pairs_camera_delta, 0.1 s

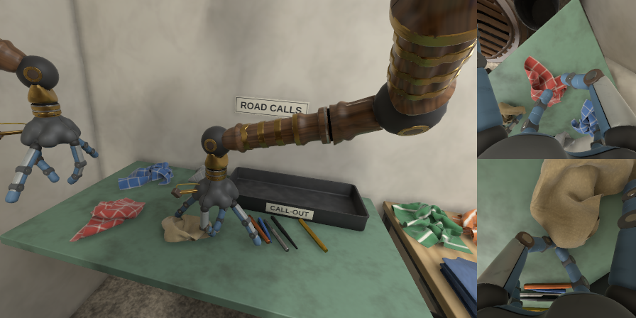R -73 216 727, -6 93 36, 42 -31 85, 4, tips 0 -13 176, 137 0 165, 0 11 174, -138 0 163. L -506 53 684, -5 93 36, -100 -8 6, 29, tips 0 25 179, 146 0 157, 0 -24 179, -146 0 157. Base. Camera 485, 6 -93 -36

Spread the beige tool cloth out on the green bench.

R: position x=-1 y=+1 z=+0 grip=-2 thumb thumb_x=+0 thumb_y=+0 thumb_z=+0 index index_x=-8 index_y=+0 index_z=+6 middle middle_x=+0 middle_y=-1 middle_z=-1 ring ring_x=+8 ring_y=+0 ring_z=+5 | L: position x=+0 y=+0 z=+0 grip=-1 thumb thumb_x=+0 thumb_y=+0 thumb_z=+0 index index_x=+0 index_y=+0 index_z=+0 middle middle_x=+0 middle_y=+0 middle_z=+0 ring ring_x=-1 ring_y=+0 ring_z=-1 | base forward=+0 left=+0 turn_left=+0.0
